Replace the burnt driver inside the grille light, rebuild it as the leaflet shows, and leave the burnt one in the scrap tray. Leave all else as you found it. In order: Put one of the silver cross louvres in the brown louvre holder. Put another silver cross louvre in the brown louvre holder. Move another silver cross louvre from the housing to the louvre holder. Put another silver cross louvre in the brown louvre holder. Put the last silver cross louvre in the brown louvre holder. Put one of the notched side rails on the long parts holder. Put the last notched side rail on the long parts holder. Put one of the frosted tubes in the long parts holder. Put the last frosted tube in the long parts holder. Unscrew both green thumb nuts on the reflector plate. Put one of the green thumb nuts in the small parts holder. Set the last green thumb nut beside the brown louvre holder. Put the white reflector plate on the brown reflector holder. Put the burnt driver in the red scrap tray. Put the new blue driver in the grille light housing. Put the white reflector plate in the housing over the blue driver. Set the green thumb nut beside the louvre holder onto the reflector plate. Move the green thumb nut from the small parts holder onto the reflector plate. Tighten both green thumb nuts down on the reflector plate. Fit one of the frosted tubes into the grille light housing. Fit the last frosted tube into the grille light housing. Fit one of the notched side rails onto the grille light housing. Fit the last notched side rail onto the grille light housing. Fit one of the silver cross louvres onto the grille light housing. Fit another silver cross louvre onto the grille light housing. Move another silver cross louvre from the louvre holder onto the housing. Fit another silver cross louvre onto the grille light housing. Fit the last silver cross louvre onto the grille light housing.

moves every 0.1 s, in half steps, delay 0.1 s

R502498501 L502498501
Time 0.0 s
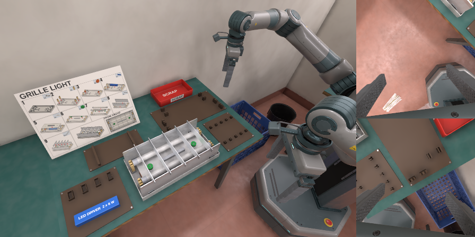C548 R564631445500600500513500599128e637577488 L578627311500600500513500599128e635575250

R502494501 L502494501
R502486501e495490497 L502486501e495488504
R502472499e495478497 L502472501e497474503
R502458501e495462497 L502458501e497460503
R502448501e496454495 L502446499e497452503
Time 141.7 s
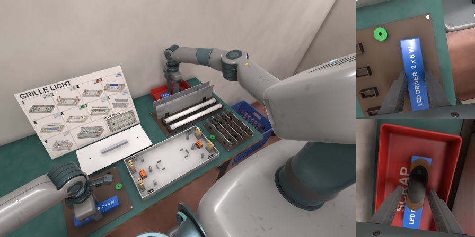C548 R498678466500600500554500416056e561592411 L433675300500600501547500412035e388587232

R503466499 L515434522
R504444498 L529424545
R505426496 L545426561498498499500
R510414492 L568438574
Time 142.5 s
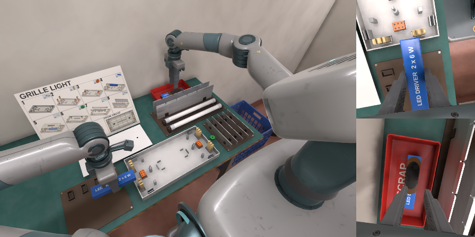C548 R501655461500600500554500416035e573575415 L453658320500600500549500413035e388575268

R563460405 L607496563
R567480398 L604500568500496500500
R568494396 L600504575
R569506394e585484501 L596506577501498498500
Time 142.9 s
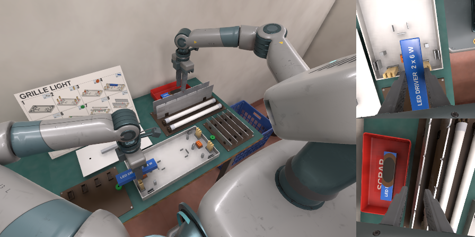C548 R512651444500600501554501416035e592568416 L471658332499600499550500414035e397574296

R566514395e577488499 L596508577503498499500
R567524393e571496498 L596510577503496499500
R567532393e562504497 L595516574
R569540394 L587522569
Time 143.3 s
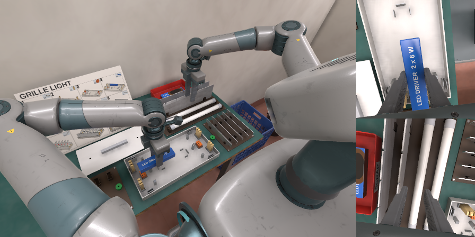C548 R524654426499600501554501416035e606566416 L488660346500600499552500415035e411576318

R566544395498502499500 L576526561501498498500
R564548394 L555538544e552528554
R564548394e541522496 L537546528
R564548394 L516548512
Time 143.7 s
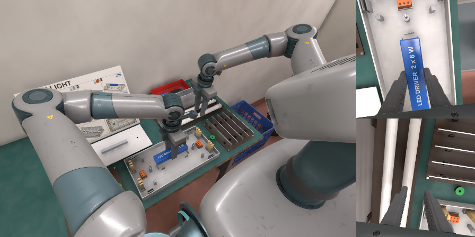C548 R535663408500600501553501415035e616569415 L499667355500600499553499415035e421580329

R563544396 L505538503
R558544404 L501524498
R550538418 L498510499
R538530439
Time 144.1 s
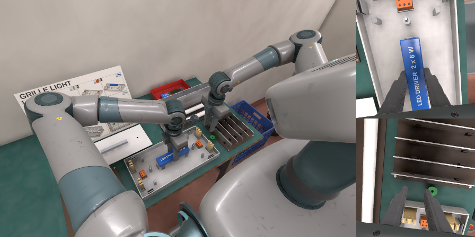C548 R546671391500600501553501415035e622574414 L500672356500600500553500415035e422584330

R524522459e504516500
R513512478e500508500
Re497498501
hold
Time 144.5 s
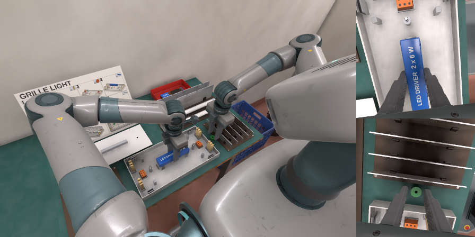C548 R549674386500600500553500415035e623576414 L500672356500600500553500415035e422584330

R499498497
hold
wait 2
R498498496 L498498496
hold
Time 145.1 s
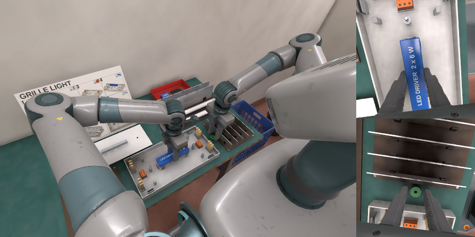C548 R549674386500600500553500415035e623575414 L500672356500600500553500415035e422584330

hold
hold
hold
L500506496
L500514496502498501500
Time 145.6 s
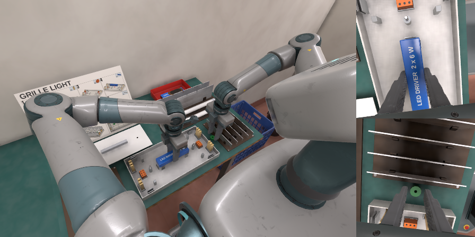C548 R549674386500600500553500415035e622575414 L500672356500600500553500415035e422584330

L499524497
L499526497
L499522497500500500500
L499514497500500500521
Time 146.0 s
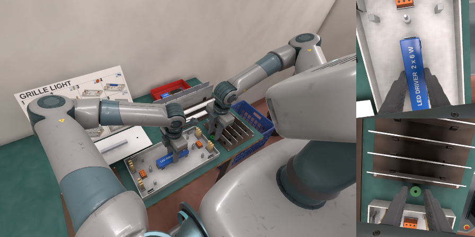C548 R549674386500600500553500415035e622575414 L500677355500600500553500415035e422587330

hold
hold
hold
L501496498
L501488498
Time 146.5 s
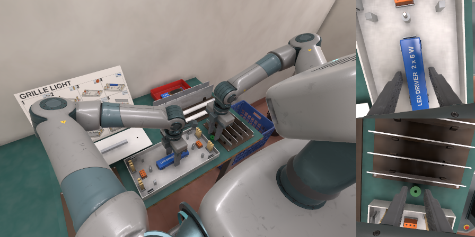C548 R549674386500600500553500415035e622575414 L500678355500600500553500415056e422588330

L499476497
L499462497
L497456498
L488458500
